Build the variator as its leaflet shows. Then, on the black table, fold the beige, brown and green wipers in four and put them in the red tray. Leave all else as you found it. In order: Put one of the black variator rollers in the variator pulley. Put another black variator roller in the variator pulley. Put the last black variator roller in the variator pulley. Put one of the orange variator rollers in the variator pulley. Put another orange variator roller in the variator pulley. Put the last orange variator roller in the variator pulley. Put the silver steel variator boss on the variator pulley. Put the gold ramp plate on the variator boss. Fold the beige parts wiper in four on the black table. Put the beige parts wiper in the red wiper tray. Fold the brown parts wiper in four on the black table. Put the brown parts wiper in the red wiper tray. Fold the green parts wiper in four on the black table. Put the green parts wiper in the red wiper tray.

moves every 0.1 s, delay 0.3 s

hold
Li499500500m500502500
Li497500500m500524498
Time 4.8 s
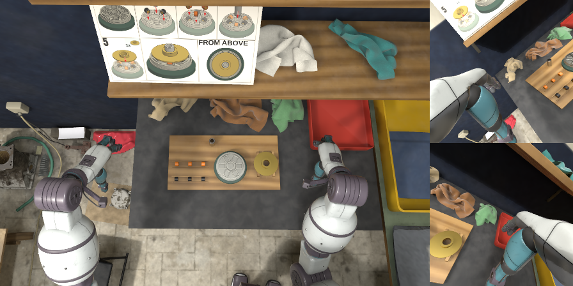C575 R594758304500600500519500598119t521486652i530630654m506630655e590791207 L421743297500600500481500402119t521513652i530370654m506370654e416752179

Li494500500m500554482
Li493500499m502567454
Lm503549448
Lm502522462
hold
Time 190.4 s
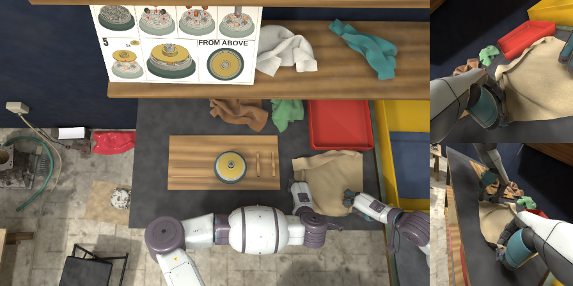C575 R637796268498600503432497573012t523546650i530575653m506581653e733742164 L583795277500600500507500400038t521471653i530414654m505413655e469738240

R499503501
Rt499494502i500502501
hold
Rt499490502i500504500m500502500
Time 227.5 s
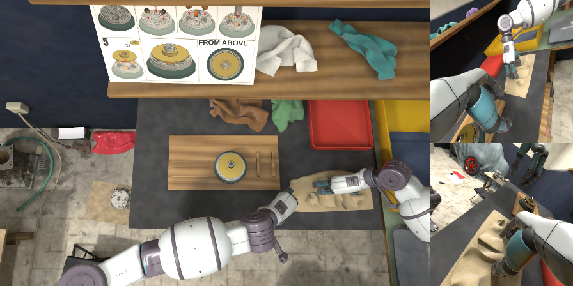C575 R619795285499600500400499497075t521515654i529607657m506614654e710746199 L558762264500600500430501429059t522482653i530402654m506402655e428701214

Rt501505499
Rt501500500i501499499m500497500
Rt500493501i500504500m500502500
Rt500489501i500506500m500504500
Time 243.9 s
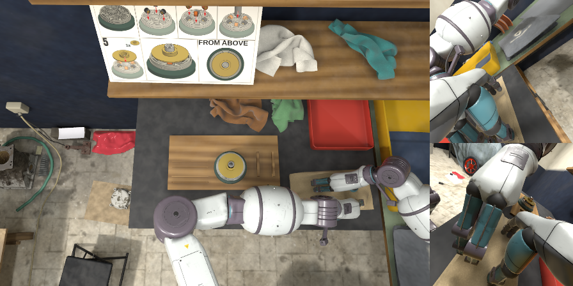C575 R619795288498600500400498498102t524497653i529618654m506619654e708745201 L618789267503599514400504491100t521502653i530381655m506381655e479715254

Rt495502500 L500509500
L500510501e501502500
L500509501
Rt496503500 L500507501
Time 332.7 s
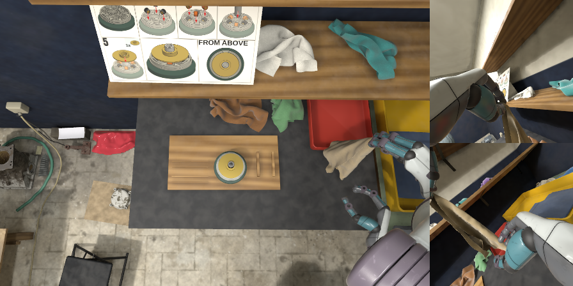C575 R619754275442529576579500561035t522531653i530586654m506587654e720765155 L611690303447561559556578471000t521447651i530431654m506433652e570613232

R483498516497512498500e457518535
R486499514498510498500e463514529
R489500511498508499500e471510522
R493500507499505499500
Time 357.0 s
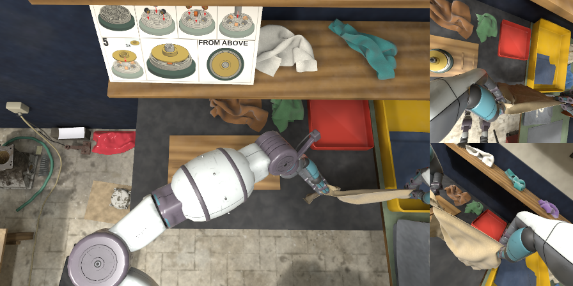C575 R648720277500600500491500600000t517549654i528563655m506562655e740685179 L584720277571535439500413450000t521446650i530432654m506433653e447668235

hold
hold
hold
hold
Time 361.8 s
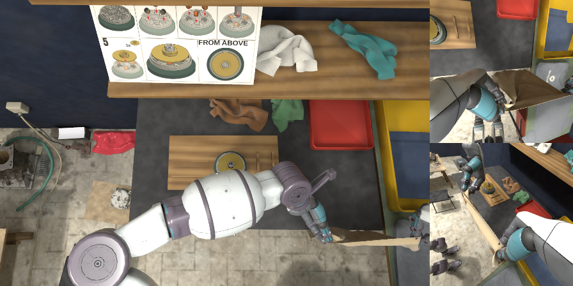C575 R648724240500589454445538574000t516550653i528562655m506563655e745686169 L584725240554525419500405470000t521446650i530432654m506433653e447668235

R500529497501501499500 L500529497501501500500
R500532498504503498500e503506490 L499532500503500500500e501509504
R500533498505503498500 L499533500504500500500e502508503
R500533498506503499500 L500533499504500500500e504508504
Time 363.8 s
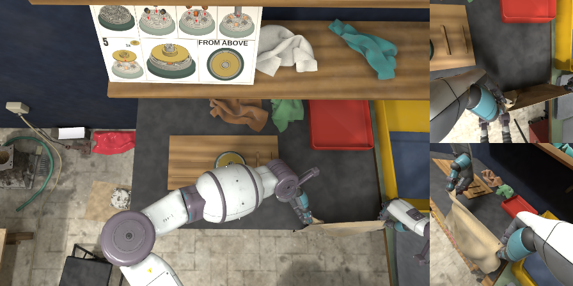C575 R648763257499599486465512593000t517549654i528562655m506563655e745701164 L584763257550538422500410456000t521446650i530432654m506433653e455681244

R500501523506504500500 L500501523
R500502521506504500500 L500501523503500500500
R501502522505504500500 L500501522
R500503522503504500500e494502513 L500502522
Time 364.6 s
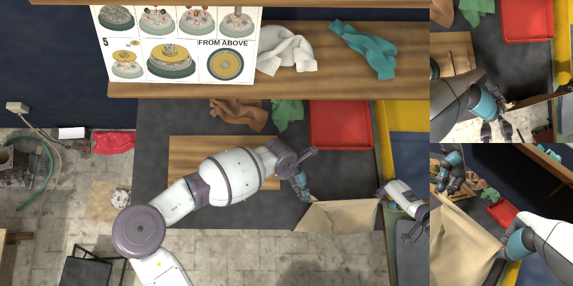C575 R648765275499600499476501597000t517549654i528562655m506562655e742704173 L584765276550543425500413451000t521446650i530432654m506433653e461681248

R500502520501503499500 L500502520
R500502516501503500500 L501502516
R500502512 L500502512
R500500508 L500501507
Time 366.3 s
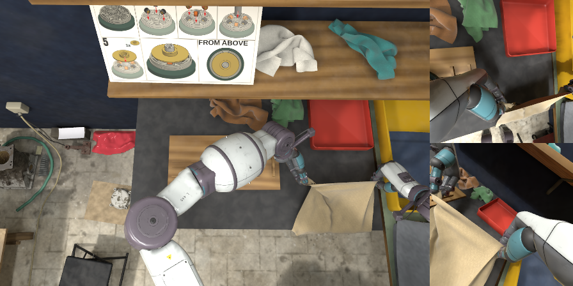C575 R648766289499600499481501598000t517549654i528562655m506562655e736706184 L584766290551543425500413450000t521446650i530432654m506433653e467683252

R500500512488491502500 L500501503
R500501511488491502500 L500501503
R500500511489491501500 L500501504
R500501509490493501500
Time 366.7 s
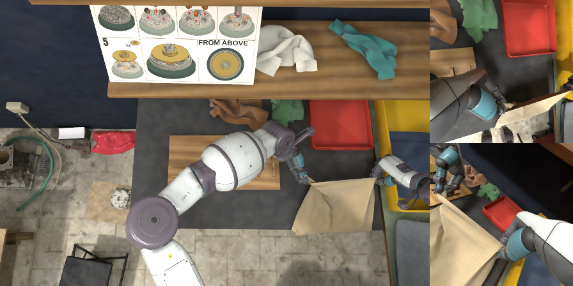C575 R648767292499599485472514595000t517549654i528562655m506562655e733704190 L584767291551543425500413450000t521446650i530432654m506433653e468684252

R499501507493495501500 L500500502
R500501504495497501500 L499500501
R501499502497498500500
R500499501499499500500 L500500500
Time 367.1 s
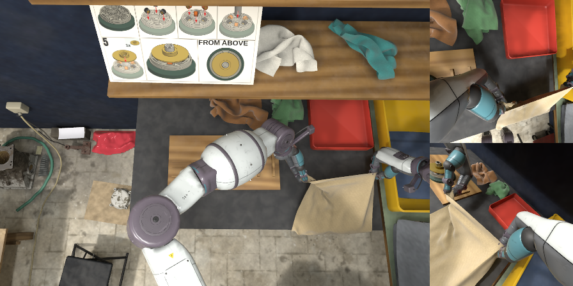C575 R648767296499595470460527588000t516550654i528562655m506563655e728704198 L584767292551543425500413450000t521446650i530432654m506433653e468684252

hold
hold
hold
hold
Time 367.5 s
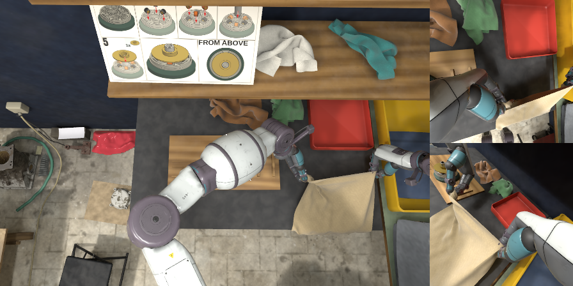C575 R648767297500594465457531585000t516550654i528562655m506563655e726704201 L584767292551543425500413450000t521446650i530432654m506433653e468684252

hold
R500503495 L499502498
R500506489 L499505495
R499509482e508500489 L499509490
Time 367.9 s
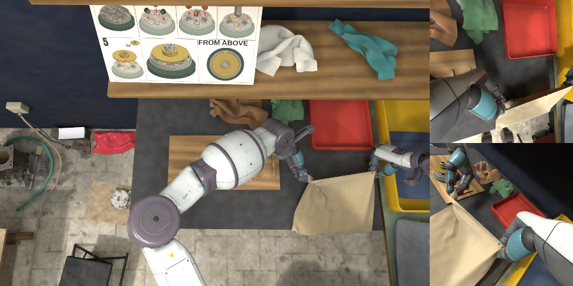C575 R648767297500594466457531585000t516550654i528562655m506563655e726704201 L584767293551543425500413450000t521446650i530432654m506433653e469684253

R499510477 L499511486
R499511474 L498512483e495501497
R498513473 L498513481
R498512474 L498512479
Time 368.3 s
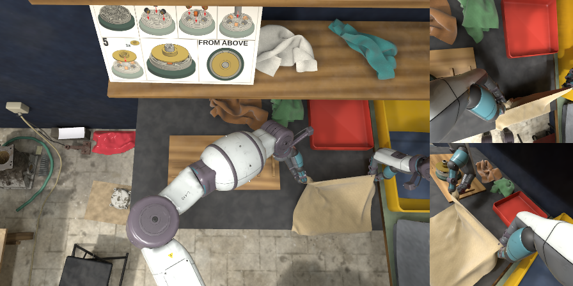C575 R648769293500594466457531585000t516550654i528562655m506563655e727705199 L583769291551543425500413450000t521446650i530432654m506433653e468685252

R498512474 L497513476
R499512474 L498511474
R498511474 L499511472e492500495
R498511474 L499511473
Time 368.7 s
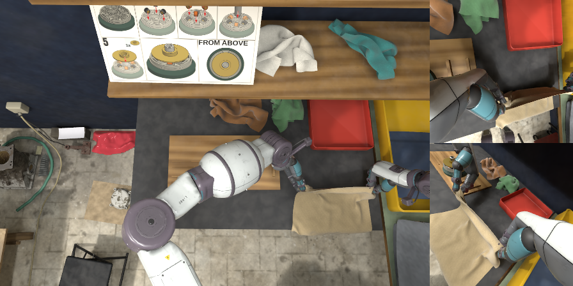C575 R647774283500594466457531585000t516550654i528562655m506563655e732706192 L583774283551543425500413450000t521446650i530432654m506433653e465686250

R498511475e508500486 L498511475
R499510477 L498511476
R499510478 L498511477
R499511478 L498511478
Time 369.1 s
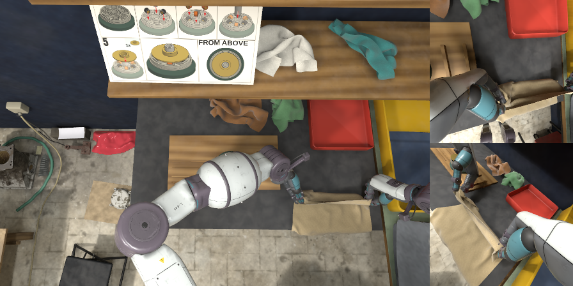C575 R646778272500594466457531585000t516550654i528562655m506563655e735708185 L582779273551543426500414450000t521446650i530432654m506433653e461687248

R499510479 L499510479
R499510480 L500510480e497499498
R499510481 L499509482e500501499
R499510482 L499508484e500502499
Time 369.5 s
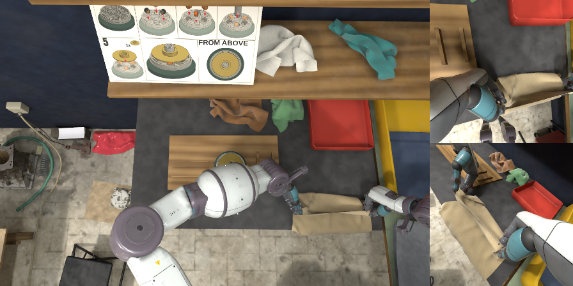C575 R646783263500594466457531585000t516550654i528562655m506563655e738708180 L581783263551543425500413450000t521446650i530432654m506433653e458688246

R500510482 L499508486
R500510483 L499507486
R499508484 L499506487
R499508485 L499506488
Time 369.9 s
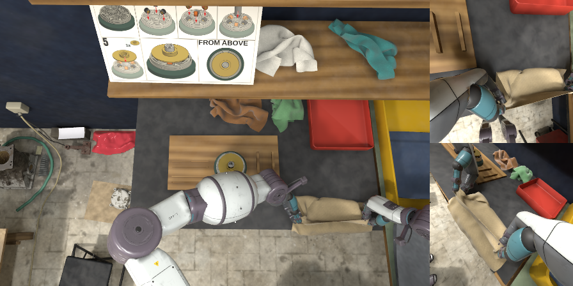C575 R645786255500594466457531585000t516550654i528562655m506563655e740709175 L581787256551543425500413450000t521446650i530432654m506433653e457689245

R499509486 L499506489
R500507489 L499505492
R500505492 L500504495
R500503495 L500504496
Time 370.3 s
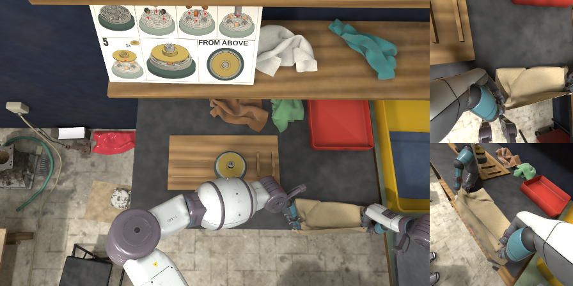C575 R645790249500594466457531585000t516550654i528562655m506563655e742710171 L581789250551543425500413450000t521446650i530432654m506433653e456690244

hold
hold
R500500500
hold
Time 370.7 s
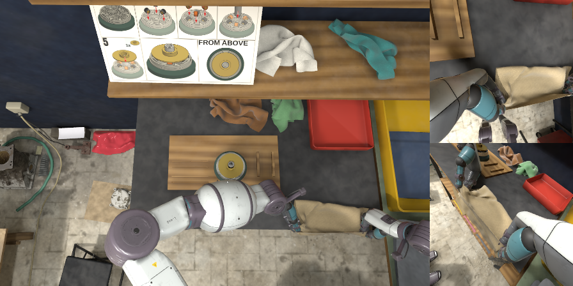C575 R645793245500594466457531585000t516550654i528562655m506563655e742711168 L581790249551545426500414449000t521446650i530432654m507434653e455690244

hold
R500495501 L500499497
R500490502 L500494498497500500500
R501483503 L501486500e498494499
R501480503e501489502 L501480503t502489496i499510496m500502499e498490499
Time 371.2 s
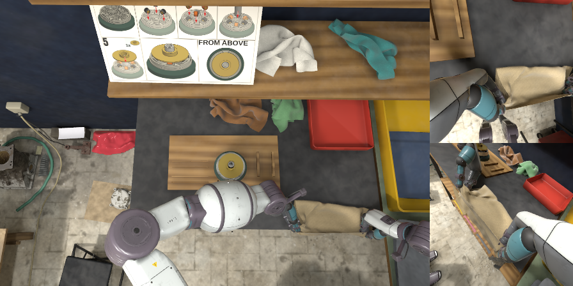C575 R645793245500594466457531585000t516550654i528562655m506563655e742711168 L581790249550545426501415448000t521446650i530432654m507434653e455690244

R501477504 L501478504t502496499i499506498m499500500e497489498
R501477504 L501478504499499499500t501498500i500505499m500499501e497491497
R501476504 L500478503499494500500
R502474504 L500475502498487500500i500505498
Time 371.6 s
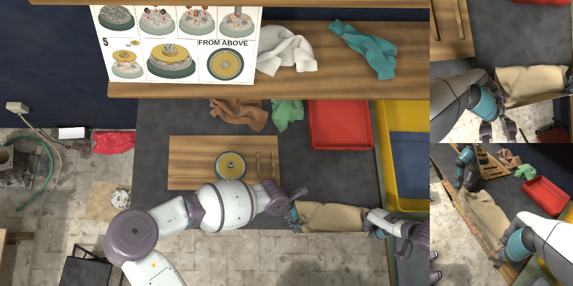C575 R645787246500594466457531585000t516550654i528562655m506563655e743709168 L581786249550544425501413450000t521446650i530432654m506434653e455688243

R501472504 L499473499497484501500t502496499i499506498m500501499
R501470504 L499471499497483501500
R501469504 L499471500498483501500e484484485
R501470504 L499472500498482501500e485483485
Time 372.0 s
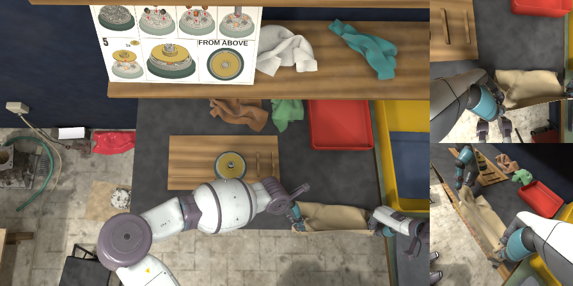C575 R646777247500594466457531585000t516550654i528562655m506563655e743705169 L581777250556543429505413451000t521448651i530432655m506432654e452683241

R501472504e500487504 L500473500497483501500e488484486
R501475504 L500475499497483501500e490486488
R501478506 L500479500497483501500
R501485506 L500485500497483501500
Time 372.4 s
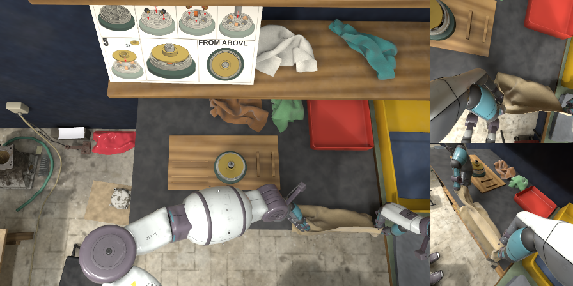C575 R646765249499594466457531585000t516550654i528562655m506563655e744701169 L581765251572542444518412457000t520448651i529432655m506432653e445677235

R501489507 L500491502495484501500
R502495509 L500496504494485502500
R501501513 L500501510490487503500
R501504518 L501503516488489504500
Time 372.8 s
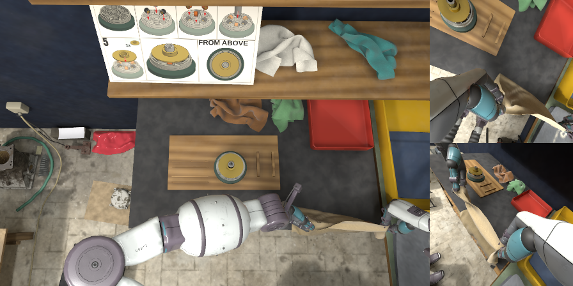C575 R647756251500594466457531585000t516550654i528562655m506563655e744697171 L582756251583541461528410466000t520448651i529432655m506432653e441673230

R500507523 L500506522487489504500t502494499m500501500e513497513
R500508526 L500507525487489504500t502492498i500508497m500502500e514497513
R499508528 L499508528487489504500t502490496i500509496m500503499e515499513
R499507528 L500508529487490504500t502488495i500511495m500504498e514501514
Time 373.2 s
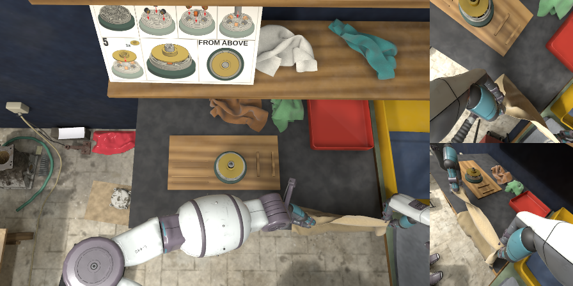C575 R647756257500594465457531585000t516550654i528562655m506563655e741698176 L582756256588540473538408486000t521448652i529432655m506432653e444671232

R499507529e490503519 L500508529489491503500t503486495i500513495m500505498e514502513
R500508528e490502519 L500508528491493503500t503484494i499514495
R500506529 L500506529495495502500
R500508528 L499508529
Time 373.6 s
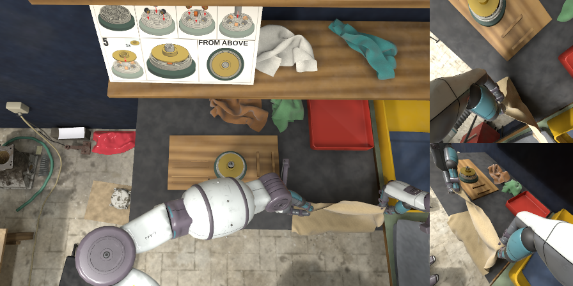C575 R647759268500594465457531585000t516550654i528562655m506563655e738700184 L582759268589540479543410509000t521447651i530432654m506433653e449672238

R500507529 L500506530m501504498
R500507529 L500507529t502490496i500510496m500502499e512505510
R500507529 L500508528t502496499i500507498m501500500e511504509
R500508528 L500507528e512503509
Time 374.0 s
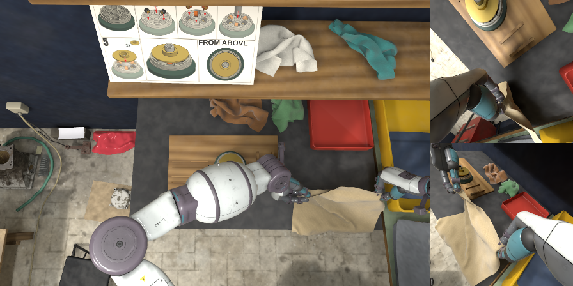C575 R647761278499594465457531585000t516550654i528562655m506563655e734701189 L582762278589541481544412517000t521447651i529432655m506435653e453673241

R500507526 L500506526
R499509524 L500508523t501494498m500501499
R499509524 L500508521t502492497i500508497m499502499
R500508524 L500507522t502494498i500507497
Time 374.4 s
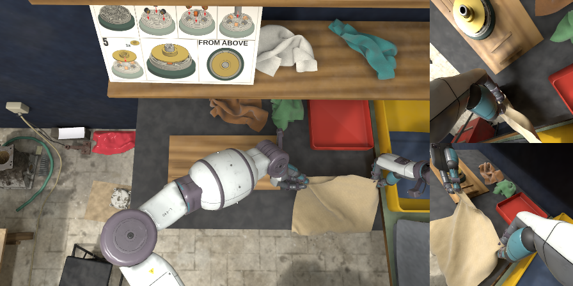C575 R647764290499594465457531585000t516550654i528562655m506563655e729702197 L582764289589541481544412517000t521448652i530432655m506434653e458675245

R500508523 L500506521
R500509521e488501515 L500507519m500501500
R500509521 L500507518e510505507
R500507520 L500507517e509504506
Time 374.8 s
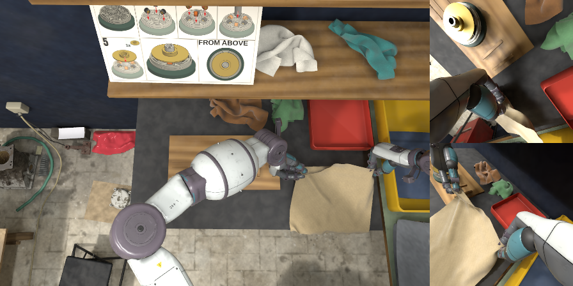C575 R646767300499594465457531585000t516550654i528562655m506563655e723705203 L582767299589541481544412517000t521448652i530433655m506434653e462678248

R500506516 L500505513e508502505
R500505511 L499504509
R500504507 L500502505
L500502503
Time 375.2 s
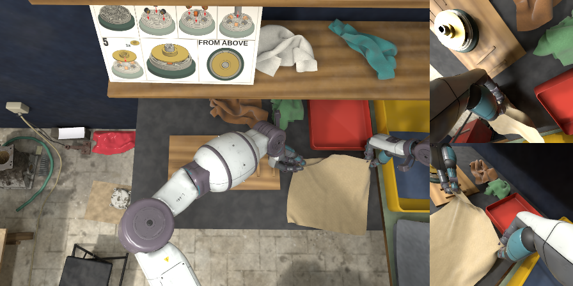C575 R646771308499594465457531585000t516550654i528562655m506563655e719706209 L582770306589541481544412517000t521448652i530432655m506433654e466680251

R500501502
hold
R500500500
hold
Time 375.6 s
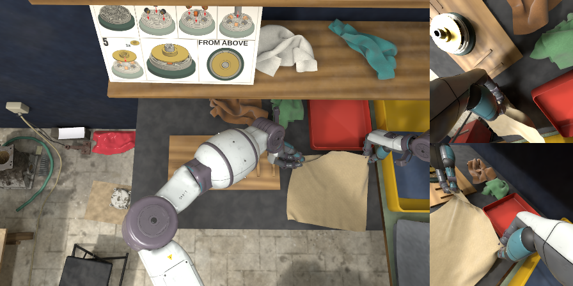C575 R647772312500594465457531585000t516550654i528562655m506563655e716706211 L582771309589541481544412517000t521448652i530432655m506433654e467681252

hold
hold
R500493496 L500496494
R500485490 L500491488
R500473483 L500484479
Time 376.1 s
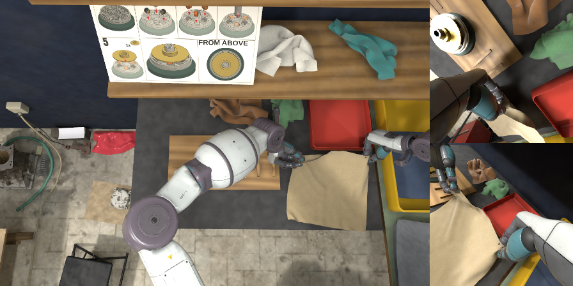C575 R647772312500594466457531585000t516550654i528562655m506563655e716706211 L582771309589541482544412517000t521448652i530432655m506433654e467681252

R500467477 L499480474
R500464475 L500477470e484484488
R501466473 L500478470t502492498i499508497m500502499e485484488
R501469473 L500478470t501493498i499507497e487486489
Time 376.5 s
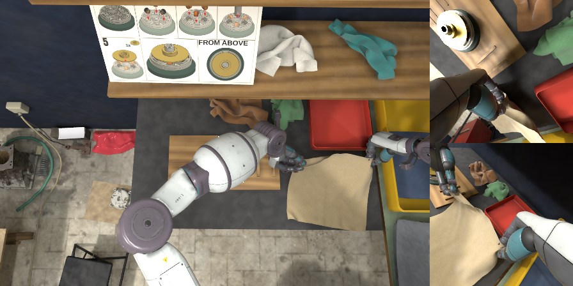C575 R647766307500594466457531585000t516550654i528562655m506563655e719704209 L582767303589541482544412517000t521448652i530432655m506433654e465679250

R500469473e514483484 L500479471499501500500t502491497i499509497e485488489
R500470471 L500479470t502489496i500510496m501503498e486490488
R500467470 L500476469t502491497i500509497m501503499e485488487
R500469467 L500476468t502489496i500510496e485489487
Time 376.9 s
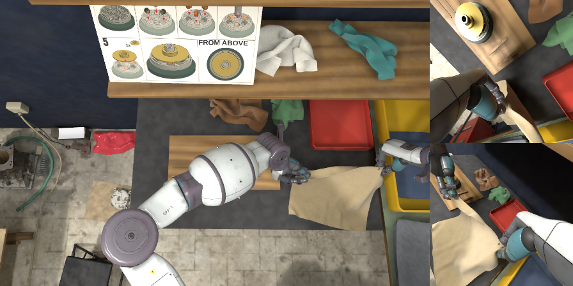C575 R647752296500594466458530585000t516550654i528562655m506563655e726699202 L582758291589541482544412517000t521447652i530432655m505434654e458673245

R500467467e507491489 L501474468t502487495i499512495m500504498e486488486
R501467466e512487482 L501473469t502485495i499513495e486488487
R500473465e513488480 L500478468t503483493i499514494m500505497e488491487
R501474465e513486478 L500478469e488491487
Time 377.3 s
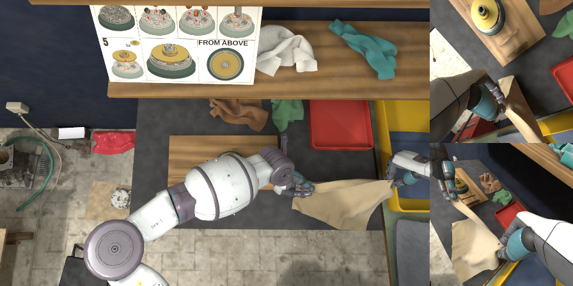C575 R647740284500594466458530585000t516550654i528562655m506563655e731693195 L582749279589541482544412517000t521447652i530432655m506434654e452669239

R500480464e511491479 L500483468i499515494e489493488
R500487463e511494478 L500489467e489496489
R500493463e512497476 L500495467t502486495i499512495m500503499e490498490
R500498460e512499474 L500499464t502488496i499511496e490498490
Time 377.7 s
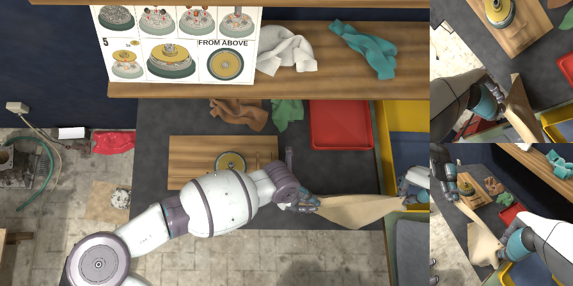C575 R647729270500594466457530585000t516550654i528562655m506563655e737688186 L582740266589541482544412517000t521447652i530433655m506435653e447664234

R500500458e512499472 L500500462t502491497i499510497m500502500e490499490
R500501457 L500500462t501493498i499509497e491500491
R500502459 L500502464t502490497i499510496m501502499e493501493
R501503467 L500503470t502487495i499512495m501503498e496500495
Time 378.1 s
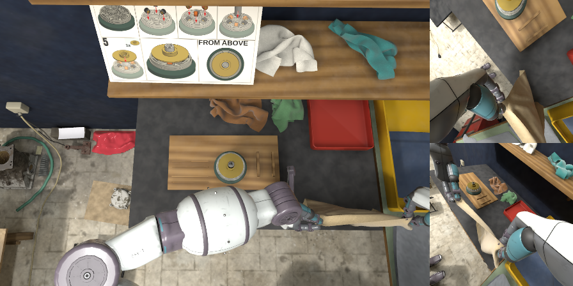C575 R647726254500594466457530585000t516550654i528562655m506563655e742686176 L582738252589541482544412517000t521446652i530432655m505435653e443663229

R501505476 L500506477t502485495i499513495m501504498
R500513485 L500514486t503484494i499515495m500505498
R500524490 L500525491t502490496i499511496m500503499
R500536494 L500537494t502491497i499510497e504513509
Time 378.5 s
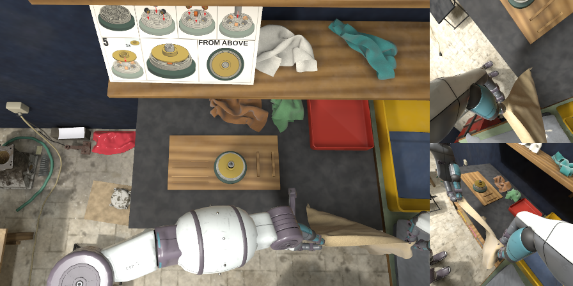C575 R647727239500594466458530585000t516550654i528562655m506563655e746686164 L582739238589541482544412517000t521446652i530432655m506434654e440663226

R500541496 L500541496t502493498i500508497e508512511
R500538499 L500536499500500500500t502490497i500509497e508512510
R500532503 L499528503t502488496i500511496m500503499e506510508
R500524511 L499520508t502486495i499512495m500504498e506507507
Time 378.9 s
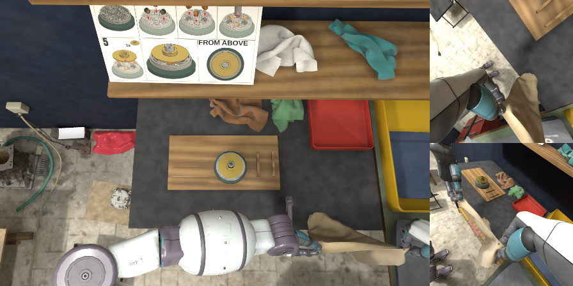C575 R647738235500594466457531585000t516550654i528562655m506563655e747689160 L582750234589541481544412517000t521448652i530433655m506435654e441666228

R499523518 L499518512t502484494i499514495m500505498e505505507
R499522525 L500517517t502485495i499512495m500504498e506505508
R500518530 L500512522t501492497i499508497m500502499
R500516530 L500510523
